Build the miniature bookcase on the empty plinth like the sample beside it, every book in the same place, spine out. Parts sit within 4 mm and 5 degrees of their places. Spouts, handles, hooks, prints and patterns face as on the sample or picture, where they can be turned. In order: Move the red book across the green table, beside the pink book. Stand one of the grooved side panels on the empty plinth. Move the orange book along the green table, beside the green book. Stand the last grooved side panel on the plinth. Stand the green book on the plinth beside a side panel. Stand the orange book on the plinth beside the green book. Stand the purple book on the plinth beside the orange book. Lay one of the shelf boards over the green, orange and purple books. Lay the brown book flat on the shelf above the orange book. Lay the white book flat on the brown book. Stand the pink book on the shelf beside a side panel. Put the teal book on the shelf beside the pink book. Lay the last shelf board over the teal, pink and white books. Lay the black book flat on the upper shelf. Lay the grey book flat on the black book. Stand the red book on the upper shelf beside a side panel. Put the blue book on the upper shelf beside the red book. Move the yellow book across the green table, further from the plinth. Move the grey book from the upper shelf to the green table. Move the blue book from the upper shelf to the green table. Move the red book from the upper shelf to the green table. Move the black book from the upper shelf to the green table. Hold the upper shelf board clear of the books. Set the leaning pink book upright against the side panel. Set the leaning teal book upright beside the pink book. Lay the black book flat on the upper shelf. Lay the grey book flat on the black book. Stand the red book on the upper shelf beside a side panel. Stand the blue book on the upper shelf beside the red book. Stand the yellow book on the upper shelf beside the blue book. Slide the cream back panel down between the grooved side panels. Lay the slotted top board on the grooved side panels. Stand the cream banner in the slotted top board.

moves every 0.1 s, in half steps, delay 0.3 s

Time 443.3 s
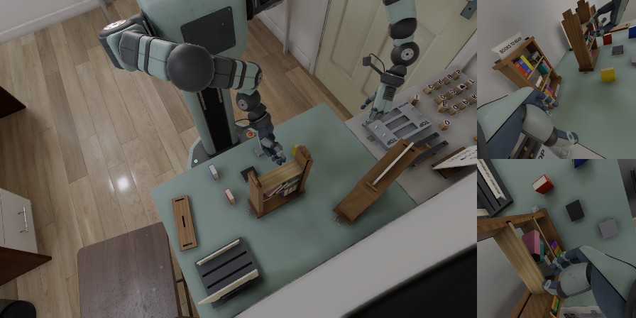C563 R517681340563518424488598514018t513524605i520555605m505555605r492534555e468594347 L586688380470595504513500599037t513495605i513427606m506464562r492466556e579589440

hold
R504496493
R508496484
R508498480
R508498480
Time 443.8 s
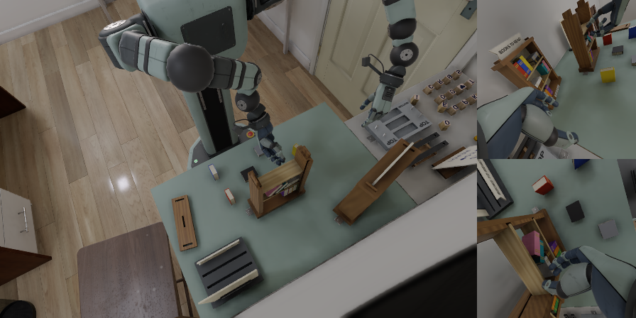C563 R516681340563518425488598514018t513524605i520555605m505555605r492534555e468594347 L586688379470595504513500599037t513495605i513427606m506464562r492466556e579589440

R507498481
R505498487
R501498494
hold
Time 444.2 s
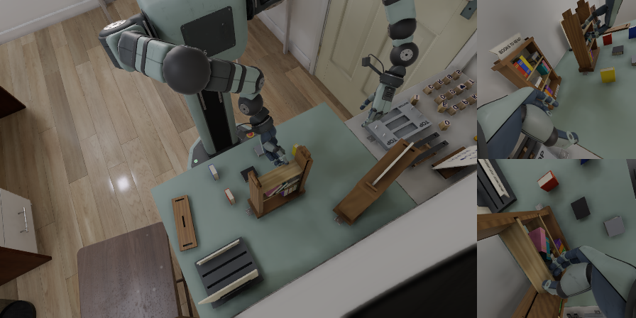C563 R519681336563518424488598514018t513524605i520555605m505555605r492534555e466593345 L586688379470595504513500599037t513495605i513427606m506464562r492466556e579589440

hold
hold
Rt500505500i500498501m500496500
Rt500507500i500497501m500495500
Ri500496501m500495500
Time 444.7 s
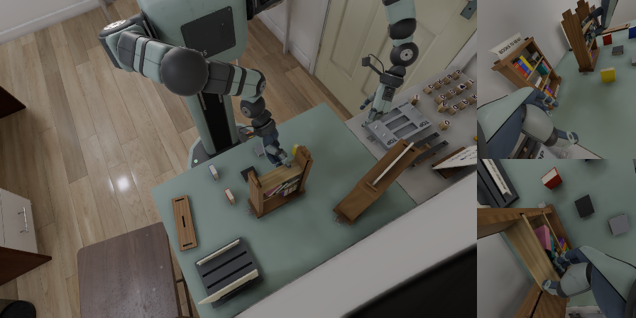C563 R520681334563518425488598514018t513524605i520555605m505555605r492534555e465593345 L586688379470595504513500599037t513495605i513427606m506464562r492466556e579589440

Rt500506500i500494500m500494500
Rt500506500i500493500m500495500
Rt500506499i500493499m500494499
Rt500501499i500493499m500500499
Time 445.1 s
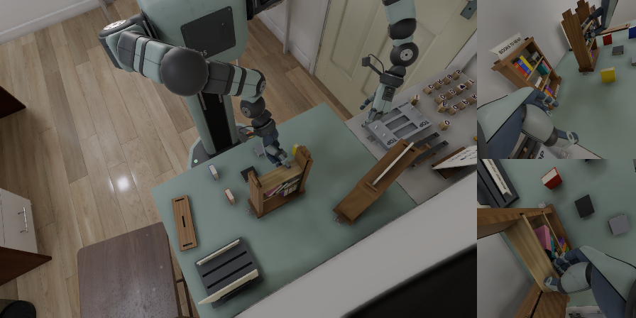C563 R520681334563518425488598514008t513530605i520552606m505550605r492534555e465593345 L586688379470595504513500599037t513495605i513427606m506464562r492466556e579589440

Rt500509497i499496498m500496498
Rt501516494i498494497m499494496r500500498
Rt502521492i498492497m499491496
Ri498491497r500500497
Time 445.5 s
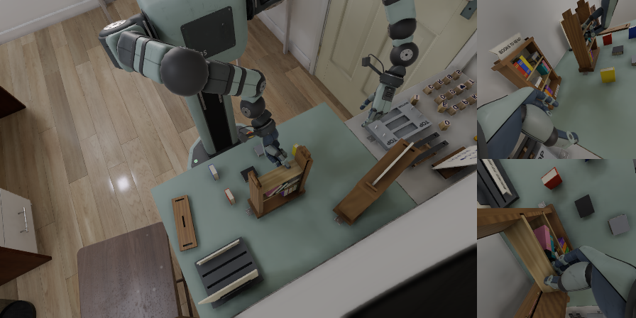C563 R520681334563518425488598514003t513531605i521546606m506547606r492534555e465593345 L586688379470595504513500599037t513495605i513427606m506464562r492466556e579589440

hold
Ri498491496r500500498
Rr500498498
R497500501
Rr500498498
